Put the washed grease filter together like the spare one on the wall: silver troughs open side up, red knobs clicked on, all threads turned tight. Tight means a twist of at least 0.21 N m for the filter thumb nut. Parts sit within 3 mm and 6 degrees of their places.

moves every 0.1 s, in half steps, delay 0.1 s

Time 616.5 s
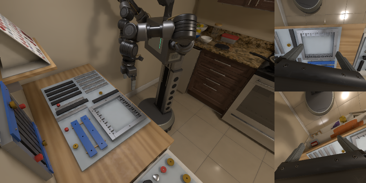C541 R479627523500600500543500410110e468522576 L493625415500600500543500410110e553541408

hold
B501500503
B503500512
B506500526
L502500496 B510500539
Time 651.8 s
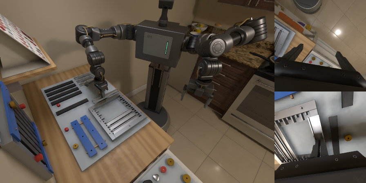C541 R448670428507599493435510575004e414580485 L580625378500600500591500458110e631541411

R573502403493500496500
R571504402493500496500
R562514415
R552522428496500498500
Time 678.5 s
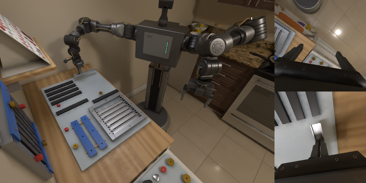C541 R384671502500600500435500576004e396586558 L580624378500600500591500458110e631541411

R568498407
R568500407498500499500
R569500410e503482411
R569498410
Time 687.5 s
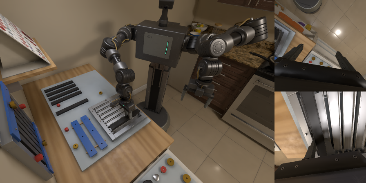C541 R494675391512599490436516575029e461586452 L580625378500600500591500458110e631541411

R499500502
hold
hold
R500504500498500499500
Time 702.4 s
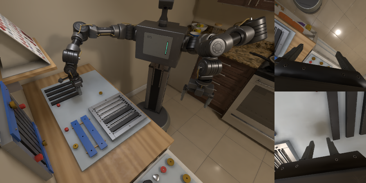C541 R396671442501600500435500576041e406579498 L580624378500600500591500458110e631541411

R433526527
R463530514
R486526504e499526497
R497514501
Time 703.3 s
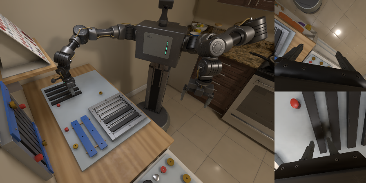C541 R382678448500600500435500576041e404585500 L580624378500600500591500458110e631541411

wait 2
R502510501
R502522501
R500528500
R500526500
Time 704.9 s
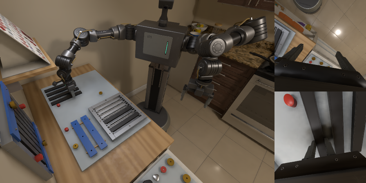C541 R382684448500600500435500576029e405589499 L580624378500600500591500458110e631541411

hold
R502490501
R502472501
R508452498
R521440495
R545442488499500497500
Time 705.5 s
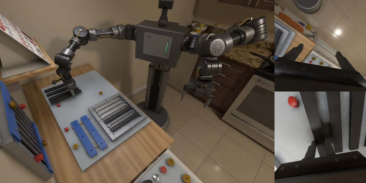C541 R382680448500600500435500576029e404586500 L580624378500600500591500458110e631541411

R575454479497500496500
R597470473497500496500
R607484469496500495500
R612494470497500494500
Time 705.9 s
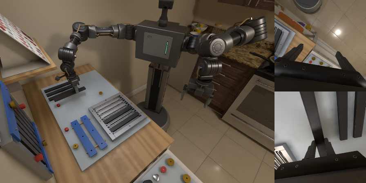C541 R396670444501600498435502576029e404580502 L580624378500600500591500458110e631541411

R614500471497500494500e514496474
R613500468496500495500
R613498468496500495500
R615498469496500495500
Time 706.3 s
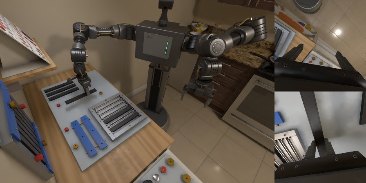C541 R418670438505600496435506576029e406580497 L580625378500600500591500458110e631541411

R612500470496500495500
R612500470497500494500
R613500468497498494500
R613500468496498495500
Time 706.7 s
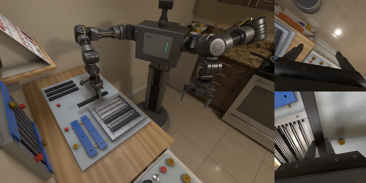C541 R441669431508599493436510576029e412581489 L580624378500600500591500458110e631541411

R612502470496500495500e543504446
R606508473496500495500e547506446
R589514475496500495500
R564522482
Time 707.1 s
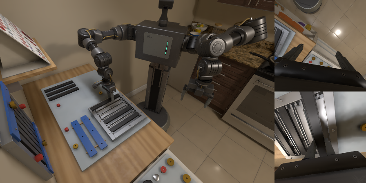C541 R464670425511599491436514575029e421583477 L580624378500600500591500458110e631541411

R537526490
R514524496
hold
hold
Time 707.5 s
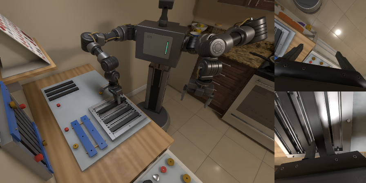C541 R473675423512599490436516575029e425587472 L580625378500600500591500458110e631541411

hold
hold
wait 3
R499500502
hold
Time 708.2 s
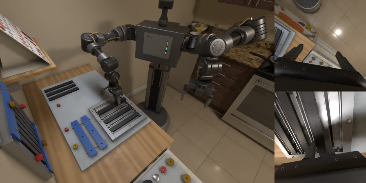C541 R473675423512599489436516575029e425587472 L580624378500600500591500458110e631541411

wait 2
R500504500498500499500
R500510500
R498510499
R496508495
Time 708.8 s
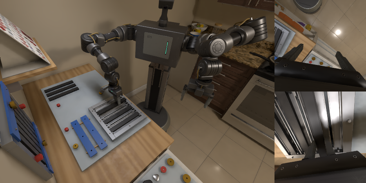C541 R473677423513599489436517575029e425588473 L580624378500600500591500458110e631541411

R497508496496500503500
R500510500495500504500
R498508504
R497506505501500503500
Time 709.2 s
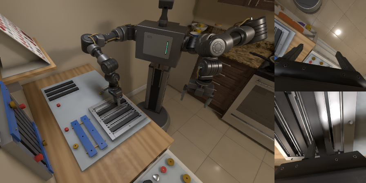C541 R472678422512599487436517575029e425589473 L580624378500600500591500458110e631541411

R498506504508500507500
R502508501516500513500
R502512501518500517500
R503510499516500516500
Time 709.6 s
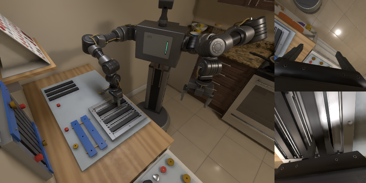C541 R472680423507599492435511575029e429589469 L580624378500600500591500458110e631541411

hold
R500500500
hold
hold
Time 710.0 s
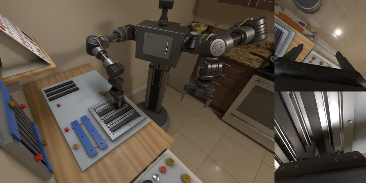C541 R473681423500600499435501576029e435589464 L580625378500600500591500458110e631541411

hold
hold
hold
R501500498
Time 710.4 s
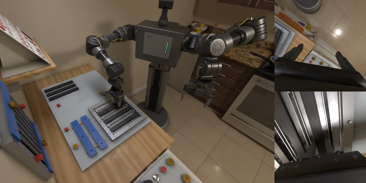C541 R473681423500600499435501576029e435589465 L580625378500600500591500458110e631541411

hold
hold
hold
R500500500500500500512
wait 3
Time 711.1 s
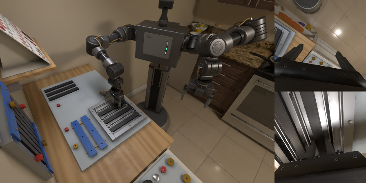C541 R473681422501600500435501576037e435589464 L580624378500600500591500458110e631541411

R500492500e503484499
R500476500e505464498
R494462503e497454505
R478456511
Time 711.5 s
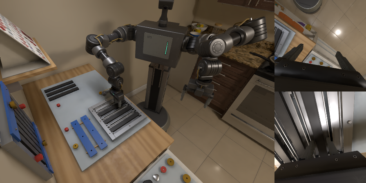C541 R473680422500600499435501576041e435586464 L580625378500600500591500458110e631541411

R452466522
R425472530
R405486537
R398494542
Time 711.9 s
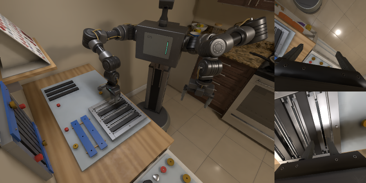C541 R464672426500600499435501576041e429579470 L580625378500600500591500458110e631541411

R395498543e440490565
R395498543
R395498543
R395500543
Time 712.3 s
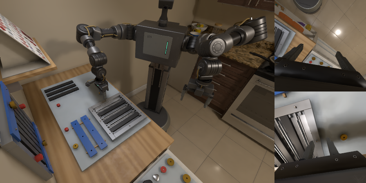C541 R443671434501600499435501576041e416577484 L580624378500600500591500458110e631541411

R393500542
R393500542
R395500543
R395500543
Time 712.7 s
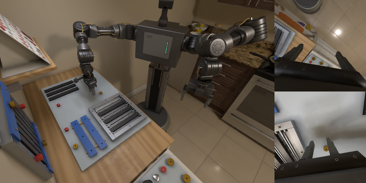C541 R421671443501600499435501576041e407578497 L580624378500600500591500458110e631541411

R395500543502500501500
R395500543
R396500541
R395504543
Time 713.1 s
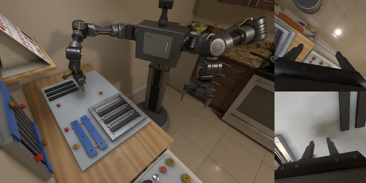C541 R400671451501600500435501576041e402579508 L580624378500600500591500458110e631541411

R404508539
R417516535
R439522524
R466528513
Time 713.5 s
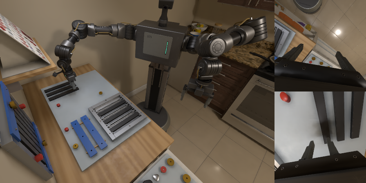C541 R380673459501600500435501576041e400581513 L580624378500600500591500458110e631541411

R486524504
hold
hold
hold
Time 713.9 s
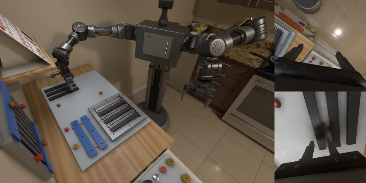C541 R375678461501600500435500576041e399584512 L580624378500600500591500458110e631541411

R500500500
R500502500
R500512500
R500520500
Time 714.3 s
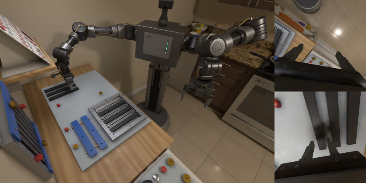C541 R375678461500600500435500576041e399584512 L580624378500600500591500458110e631541411

R500526500
R500524500
R500518500
R500512500
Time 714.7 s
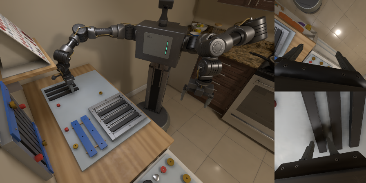C541 R375682461500600500435500576041e400586511 L580624378500600500591500458110e631541411

hold
hold
hold
R500500500500500500479
hold
